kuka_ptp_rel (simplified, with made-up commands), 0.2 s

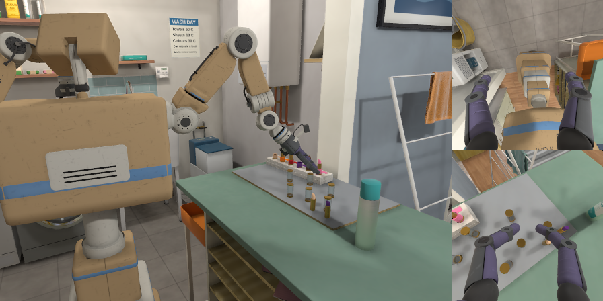R joints 14 147 -99 131 -21 -29 -70, -108 -705 137, -32 -63 -71, -89 46 0, 26, tips 0 -22 146, 0 21 146. L joints 144 -12 -128 64 -74 67 -113, 404 70 285, 0 0 -100, 0 -100 0, 126, tips 0 75 146, 0 -74 147. Torso joints 480. Base. Camera -961 -63 501, 90 -34 -27, -36 -93 -2

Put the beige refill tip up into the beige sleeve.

R: PTP_REL {A1 -1.15, A2 -4.84, A3 -1.99, A4 1.27, A5 -3.18, A6 -3.34, A7 10.15}
R: GRIP(26.6)
L: PTP_REL {A1 0.03, A2 -0.20, A3 -0.24, A4 -0.23, A5 0.07, A6 0.26, A7 -0.09}
